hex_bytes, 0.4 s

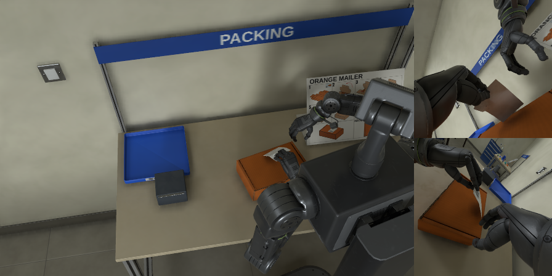R 320 1182 990, 0 100 0, -99 0 -11, 31, tips 13 18 104, 18 61 105, 4 61 105, -10 62 102, -23 63 92. L 233 1173 904, -39 42 82, 18 91 -38, 0, tips 14 -36 103, 18 -43 106, 4 -43 105, -10 -38 101, -23 -39 92. Base. Camera 1327, -4 76 65, 100 5 0

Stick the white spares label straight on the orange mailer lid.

8018057FF8008008009EF8008008008008008008008008008008008008008008007F19317E1800800800FFF800800800800800800800800800800800800800800800800800800
